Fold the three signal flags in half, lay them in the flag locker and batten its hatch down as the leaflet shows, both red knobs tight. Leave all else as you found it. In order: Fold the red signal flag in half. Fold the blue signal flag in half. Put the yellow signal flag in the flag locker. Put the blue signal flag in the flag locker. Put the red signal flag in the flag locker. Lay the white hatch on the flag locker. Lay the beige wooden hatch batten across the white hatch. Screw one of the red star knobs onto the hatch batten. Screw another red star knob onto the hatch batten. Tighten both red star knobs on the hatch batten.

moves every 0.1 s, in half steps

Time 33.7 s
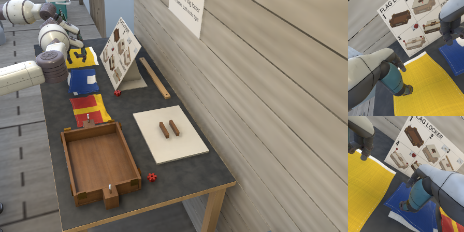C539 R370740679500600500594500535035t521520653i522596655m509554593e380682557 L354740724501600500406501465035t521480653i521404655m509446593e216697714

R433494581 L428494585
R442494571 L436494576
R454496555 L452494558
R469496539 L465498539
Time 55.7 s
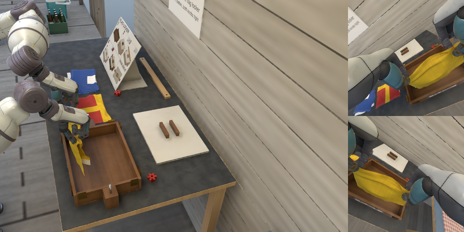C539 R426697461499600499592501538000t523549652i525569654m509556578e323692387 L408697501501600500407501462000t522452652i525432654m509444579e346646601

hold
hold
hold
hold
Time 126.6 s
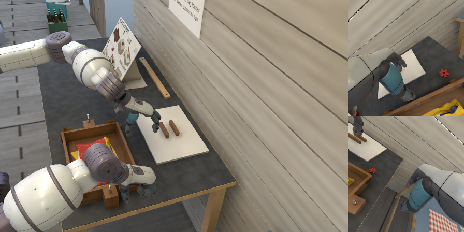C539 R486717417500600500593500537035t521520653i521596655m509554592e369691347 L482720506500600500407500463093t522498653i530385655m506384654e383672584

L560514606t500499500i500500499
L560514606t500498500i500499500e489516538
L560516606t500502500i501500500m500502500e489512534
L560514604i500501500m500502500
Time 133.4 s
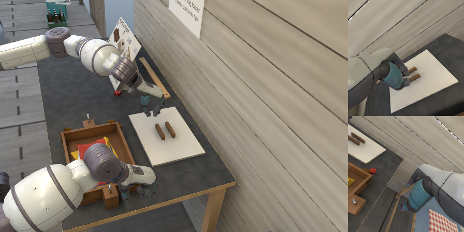C539 R486717417500600500593500537035t521520653i521596655m509554592e369691347 L490718532500600500407500462010t522456653i530429655m506423655e378674599

Lt500497500i500505500m500505500
Lt500497500i500506500m500505500
Lt499499500i500502500m500503500
L507510507t499506500i500492500m500498500
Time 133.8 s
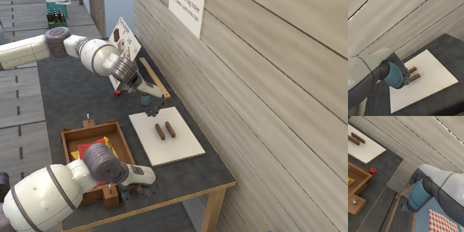C539 R486717417500600500593500537035t521520653i521596655m509554592e369691347 L490718532500600500407500462001t522453653i530434655m506428655e378674599

L517526518t500510500i500487500m500493500
L526538524t500512500i500485500m500490500
L531542530t500512500i500487500m500489500
L531542530t500512500i500489500m500489500
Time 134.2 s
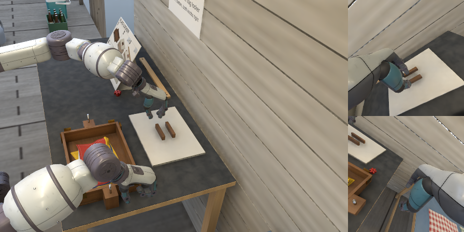C539 R486717417500600500593500537035t521520653i521596655m509554592e369691347 L494725537500600500407500463026t521465653i530419655m506419655e379678599

L531542530t500512500i500489500m500489500
L528538526t500511500i500489500m500489500e505520495
L524534523t500511500i500489500m500489500e505516495
L516524516t500511500i500489500m500489500e502508498
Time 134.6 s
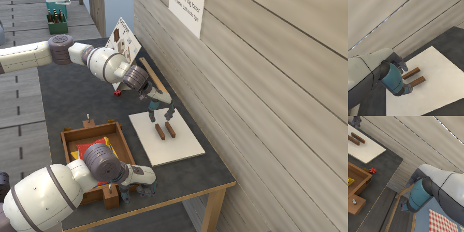C539 R486717417500600500593500537035t521520653i521596655m509554592e369691347 L500733542500600500407500463054t521479653i530405655m506405655e380683598

L507512507t500512500i500489500m500489500e500504500
L500500502t500512500i500489500m500489500
Lt500512500i500489500m500489500
hold
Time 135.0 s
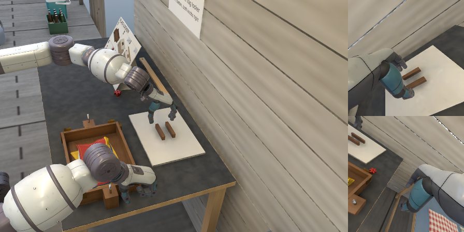C539 R486717417500600500593500537035t521520653i521596655m509554592e369690347 L501735543500600500407500463082t521493653i530391655m506391655e380684598

hold
L511516504
L520534509
L520550509
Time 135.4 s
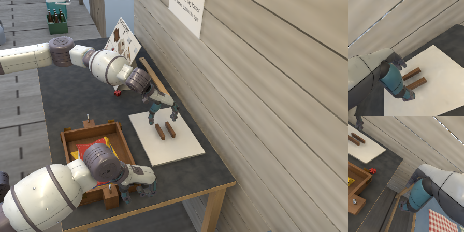C539 R486717417500600500593500537035t521520653i521596655m509554592e369690347 L503738544500600500407500462090t521498653i530387655m506387655e380686597

L515554506
L510552502
L504548501e502520498
L500540500
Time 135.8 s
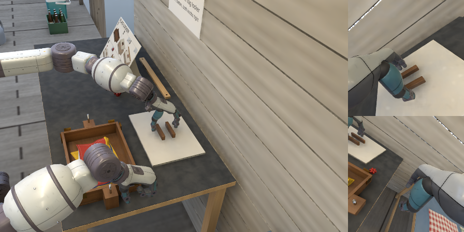C539 R486717417500600500593500537035t521520653i521596655m509554592e369690347 L506749545500600500407500462091t521498653i530387655m506387655e381692596

L500530500
L500518500
hold
hold
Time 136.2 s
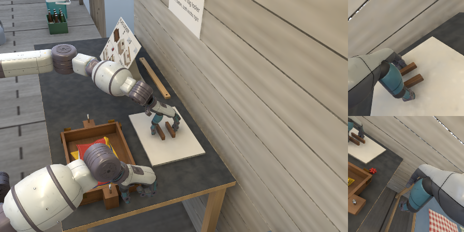C539 R486717417500600500593500537035t521520653i521596655m509554592e369690347 L506753545500600500407500463091t521498653i530387655m506387655e381694596

hold
Lt500496500i500502500m500503500
Lt500494500i500504500m500505500
Lm500505500
Lt500495500i500504500m500505500
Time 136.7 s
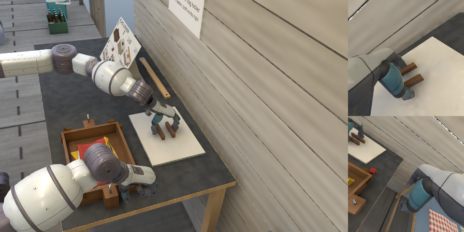C539 R486717417500600500593500537035t521520653i521596655m509554592e369690347 L506753545500600500407500463081t521492653i530391655m506392655e381694596

Lt500495500i500504500m500505500
Lm500505500
Lt500496500i500504500m500505500
Lt500496500i500504500m500501500
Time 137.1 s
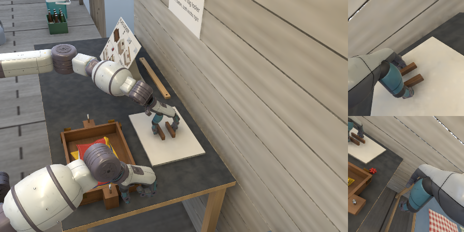C539 R486717417500600500593500537035t521520653i521596655m509554592e369690347 L506753545500600500407500463071t521487653i530395655m506396655e381694596

Lt500496500i500504500
Lt500496500i500499500m500499500
Lt500496500i500499500
Lt500496500
Lt500501500
Lt501491499i500507499m500504499
Lt502479497i500514499m500508499
Lt502470494i500520498m500511498
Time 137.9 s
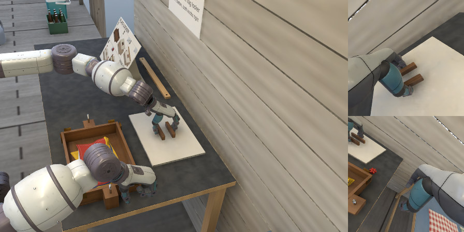C539 R486717417500600500593500537035t521520653i521596655m509554592e369690347 L506753545500600500407500462065t521482653i530397654m506396654e381694596

hold
Lt502469494i500521498m500512498
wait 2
L500500500
L500492500
L500476500
L500462500
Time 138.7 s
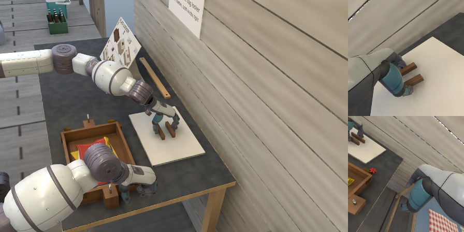C539 R486717417500600500593500537035t521520653i521596655m509554592e369690347 L506752545500600500407500462063t521481653i530398655m506397654e381693596

L498456500
L498464500
L500478500
hold
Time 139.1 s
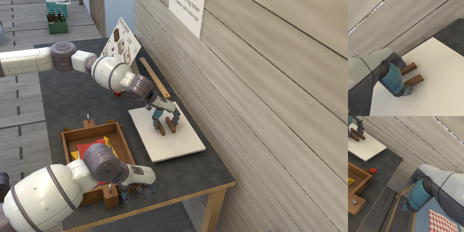C539 R486717417500600500593500537035t521520653i521596655m509554592e369690347 L506746545500600500407500463063t521481653i530398655m506397654e381691596

hold
hold
hold
hold
hold
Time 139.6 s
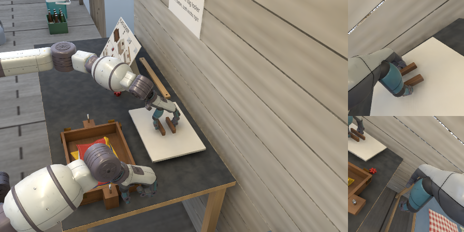C539 R486717417500600500593500537035t521520653i521596655m509554592e369690347 L506746545500600500407500462063t521481653i530398655m506397654e381691596

L498470500e500480500
L498440500e498466500
L498410500e499454496
L495402497e501454492
